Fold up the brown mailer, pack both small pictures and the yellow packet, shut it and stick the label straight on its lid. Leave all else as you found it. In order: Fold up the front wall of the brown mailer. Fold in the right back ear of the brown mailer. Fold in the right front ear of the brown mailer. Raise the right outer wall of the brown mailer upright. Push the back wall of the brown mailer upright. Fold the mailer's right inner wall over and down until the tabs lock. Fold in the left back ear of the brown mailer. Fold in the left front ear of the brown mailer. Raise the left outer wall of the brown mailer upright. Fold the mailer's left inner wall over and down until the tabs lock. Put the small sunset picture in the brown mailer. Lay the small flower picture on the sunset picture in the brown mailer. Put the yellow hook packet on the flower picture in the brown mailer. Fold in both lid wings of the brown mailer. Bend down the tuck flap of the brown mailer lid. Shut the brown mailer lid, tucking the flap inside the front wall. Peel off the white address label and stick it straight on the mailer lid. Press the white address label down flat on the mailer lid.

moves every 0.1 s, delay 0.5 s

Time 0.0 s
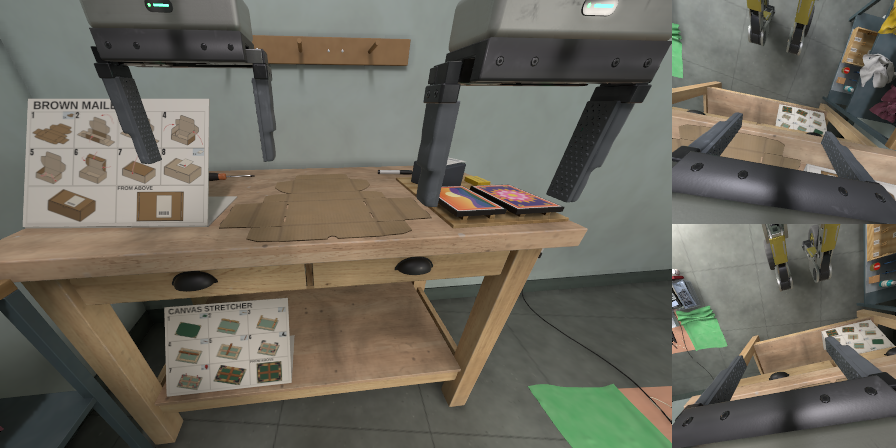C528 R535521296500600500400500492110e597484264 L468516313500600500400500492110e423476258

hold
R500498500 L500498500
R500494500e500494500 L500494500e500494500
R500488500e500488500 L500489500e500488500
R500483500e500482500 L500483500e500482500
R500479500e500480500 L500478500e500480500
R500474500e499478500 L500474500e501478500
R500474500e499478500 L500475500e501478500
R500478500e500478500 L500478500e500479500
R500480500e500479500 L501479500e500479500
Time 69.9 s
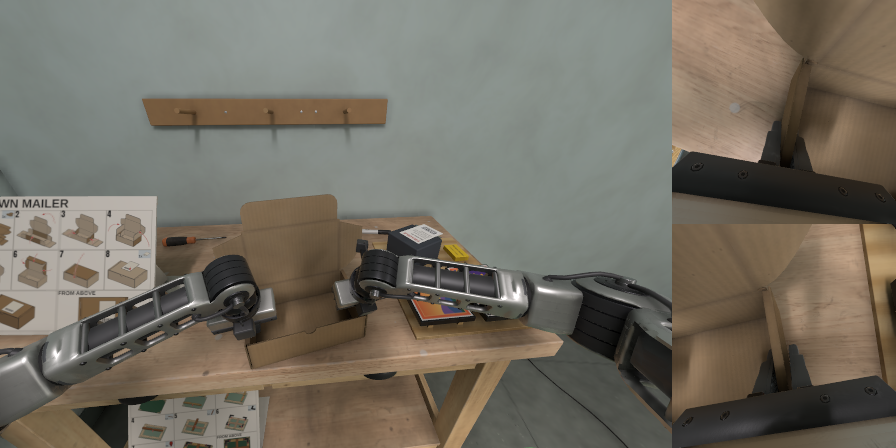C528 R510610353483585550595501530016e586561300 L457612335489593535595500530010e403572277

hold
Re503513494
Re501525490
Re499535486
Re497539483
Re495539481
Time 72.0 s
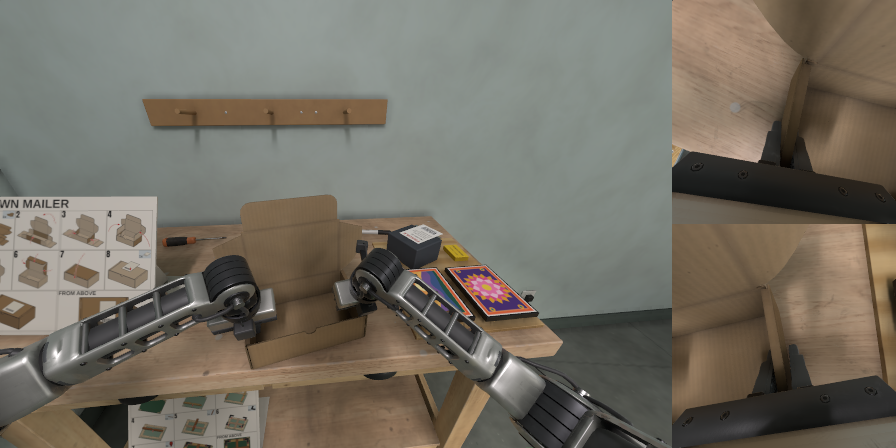C528 R510611353483586549595501531016e572592285 L457612335489593535595500530010e403572278

R505463485e518479511
R506461489502498500500e517473514 L499500500
R516460494504488500500e530473505 L493500503500503500500
R527458496507477501505 L487500505500506500500
R534457496509471502500 L484500506500507500500
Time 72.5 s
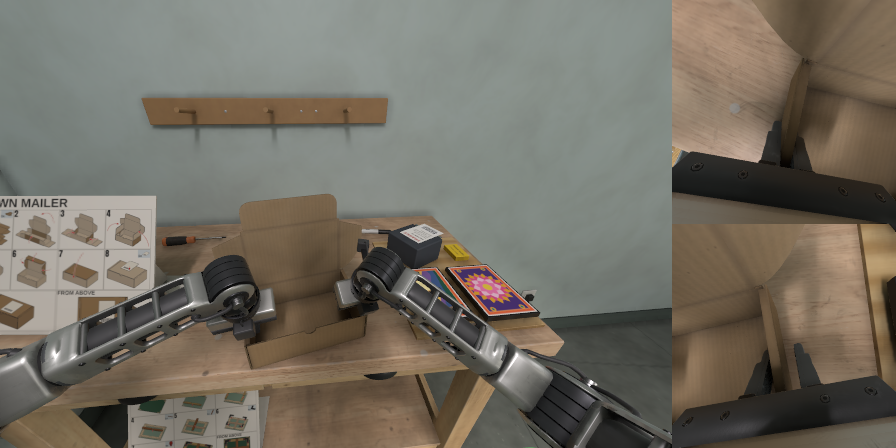C528 R511609351484585550595500530029e576588287 L456612335489593535595500530009e403572277

R535460495511470503503 L483501506500507500500
R538470491513472505500 L483500507500508500500
R541483486515475507503 L484500506499508500500
R539498483516481508500 L485500506500507500500
R534509482516487508500e546464433 L486500505500506500500
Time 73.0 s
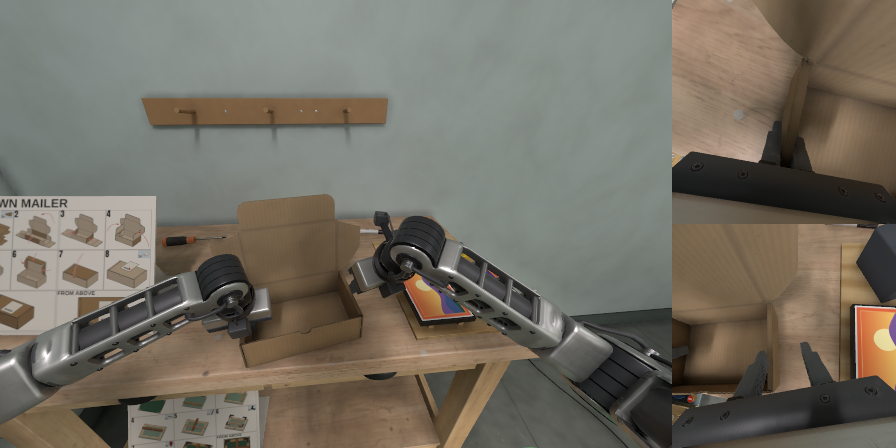C528 R518588346474581553589498546046e590576289 L454612336491593535597500526009e400571275

R527513483515491506504e537448443 L489500504500504500500
R519510487512495503500e522450463 L495500502500502500500
R513509490510498501500e511458478
R510509490509498501500
R509509489508498501500
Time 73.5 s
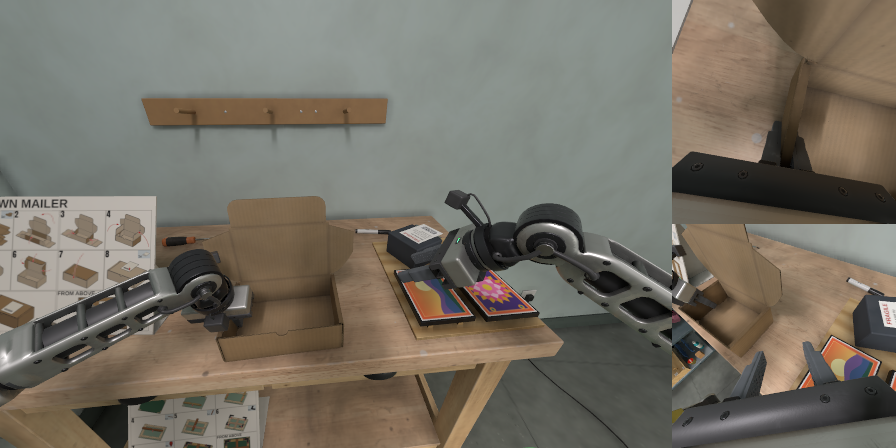C528 R538575340443563552559489580052e618567265 L445612340496593536599500512009e394568271

R509509489508498500500
R510508491508500499503
R509506494507500499500
R506505495506500498500
R504505495506500498500
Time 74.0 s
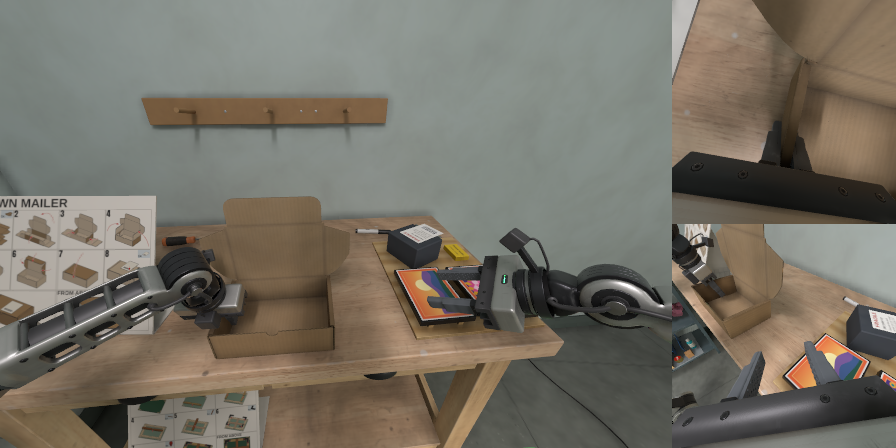C528 R548580332434548558552474581056e630542246 L442612341497593536600500508009e393567270

R505506494505500497500
R505505495505499498500
R504506495505499498500
R504505494505499498500
R505505494505500498500
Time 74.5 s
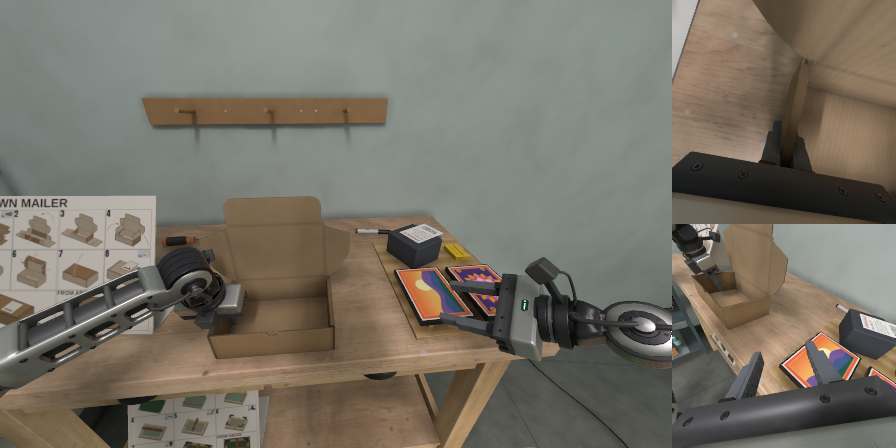C528 R553584328434541563551463577059e630534241 L442612341497593536600500508009e393567270

R503505494505500498500
R503506494505500498500
R504506494504499498500
R504505495504499498500
R502505496504500498500
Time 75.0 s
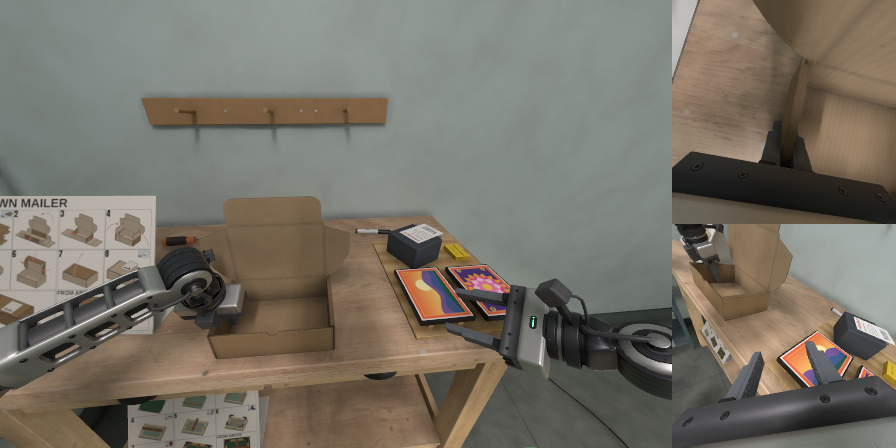C528 R555587325436538567549453574059e631538236 L442612341497593536600500508009e393567270

hold
hold
hold
hold
Re499507496
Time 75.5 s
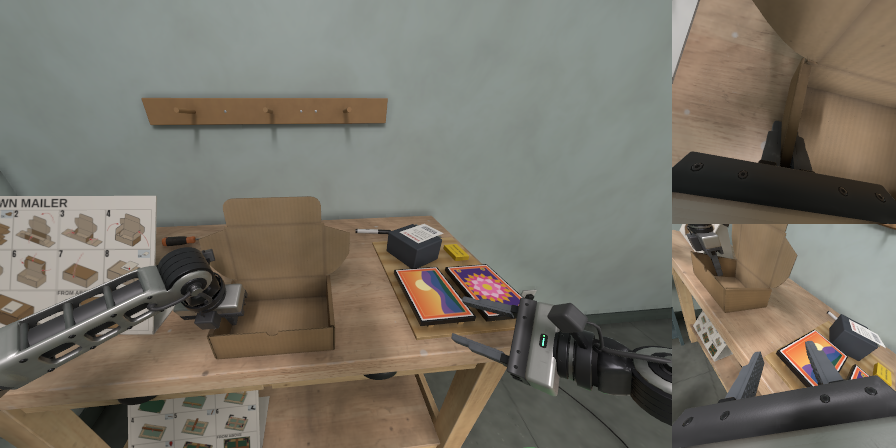C528 R557589323437534570547445569059e630545229 L442612341497593536600500508009e393567270

hold
hold
Re498510495
R501501499502500499500
R503502497505501497500
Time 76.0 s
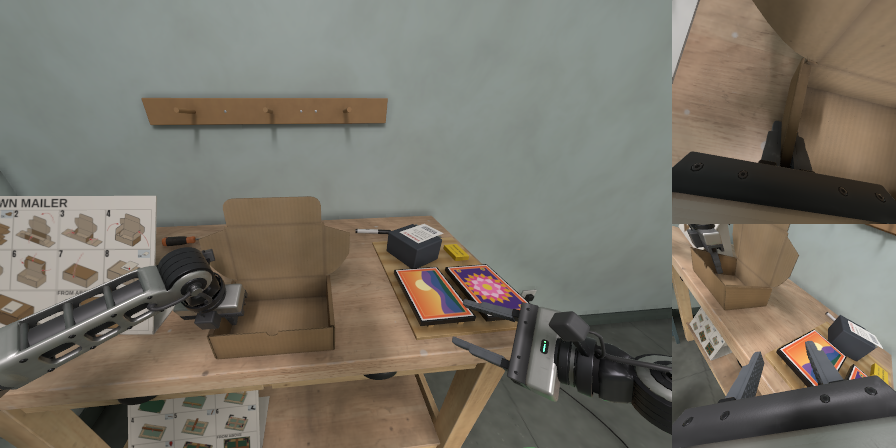C528 R557590322437534570546443568059e630546228 L442612341497593536600500508009e393567270

R503504495507501495500
R504505495508501494500
R504505495508501493500
R505505495508501493500
R504504495508500494500e500495497 Le500500499
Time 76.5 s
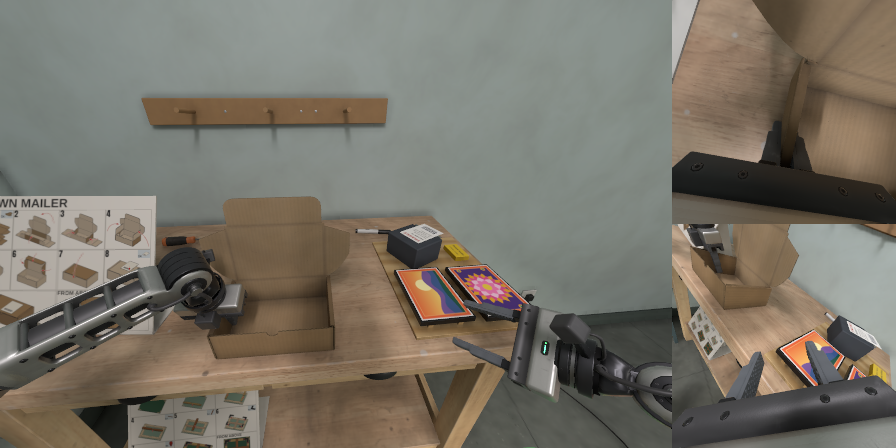C528 R557590322438533571546442567059e629551225 L442612341497593536600500508009e393567270

R503503495508500495500e499495497
R501503497508501494500e502493502 L500500500
R503503502510504491500
R503505505509505489500e505486522
R503504506509505489500e504486527
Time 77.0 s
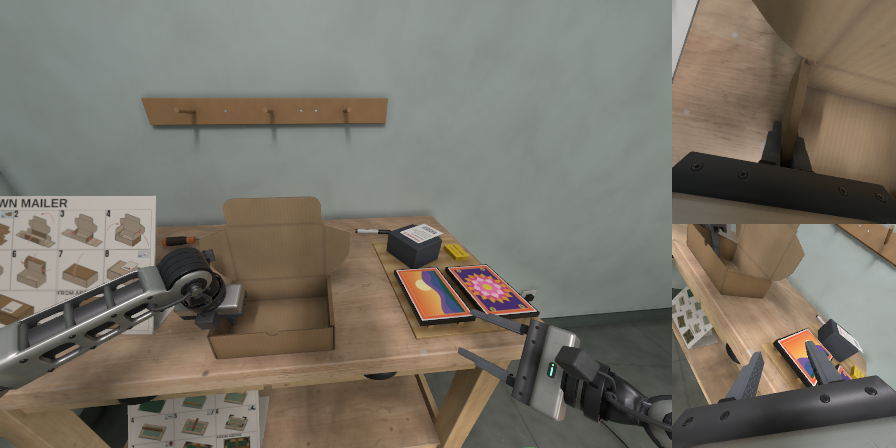C528 R560593319444529577540427556059e628552220 L442612341497593536600500508009e393567270

R502503506509505489500e504487528
R502503511511509486500e502489543
R502505518513514481500e497493563
R503507521512518477500e490501571
R503507520510520477500e485512565
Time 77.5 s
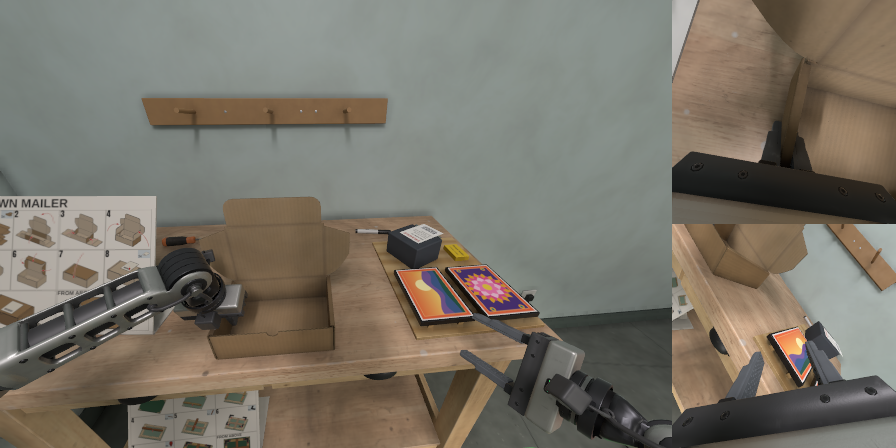C528 R561594319451524584530414542059e630548224 L442612341497593536600500508009e393567270

R502504512506514485500e486514541
R501501504502506494500e492508516
hold
hold
R500500501500500500500
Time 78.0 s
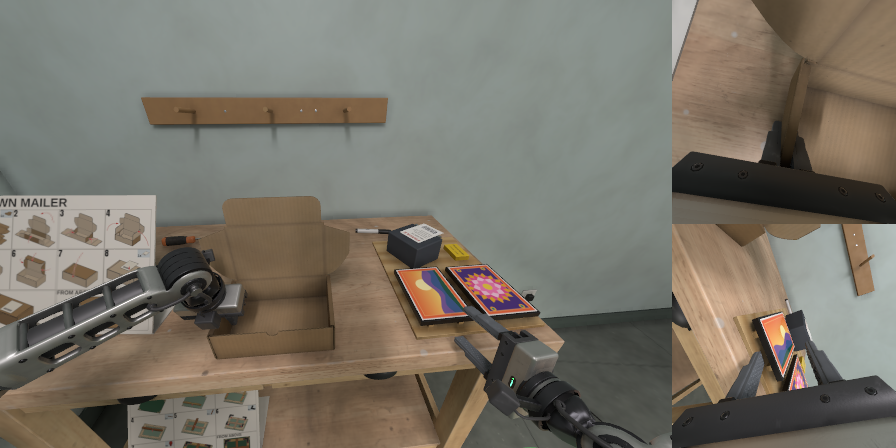C528 R562597327479517596506402519059e629543250 L442611340497593536600500508009e393567270

hold
hold
L500499499
hold
hold
hold
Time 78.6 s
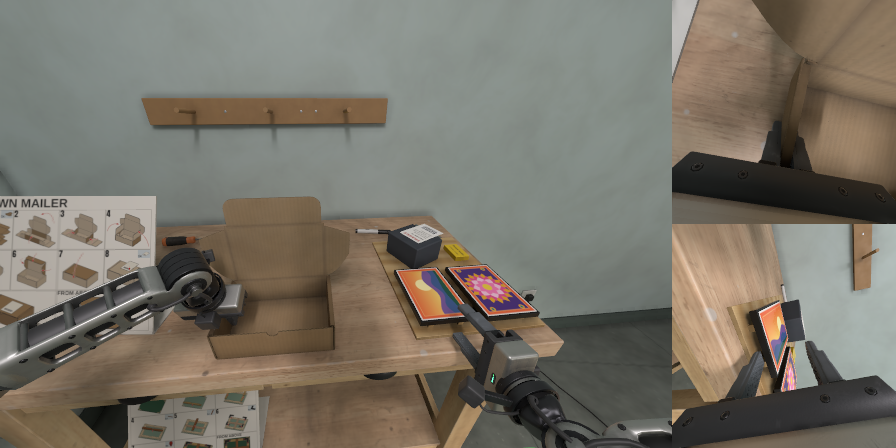C528 R563598329489516598498401516059e625547261 L442612341497593536600500508009e393567270

R500507509
R499513517e494509511
R498512519e495511508
R499507516e497507505
R499502515e497504505
R498501513
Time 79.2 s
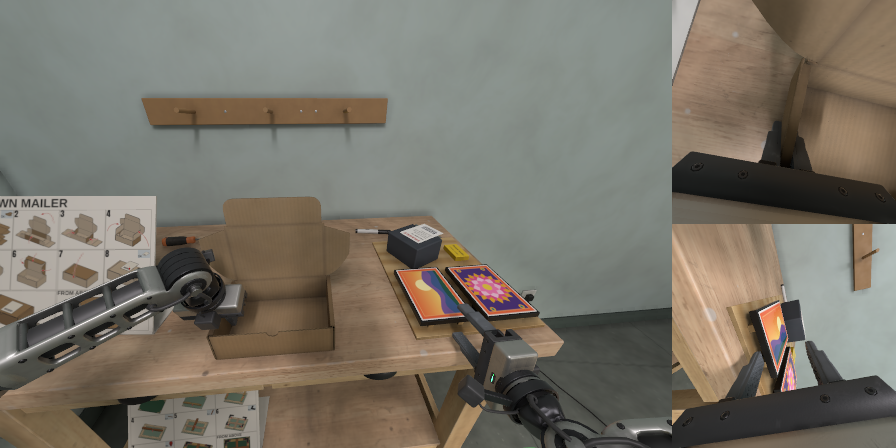C528 R563598329489516598498401516059e625547261 L442612340497593536600500508009e393567270

R499500508
hold
hold
R500500500500500500460
R500500500500500500460
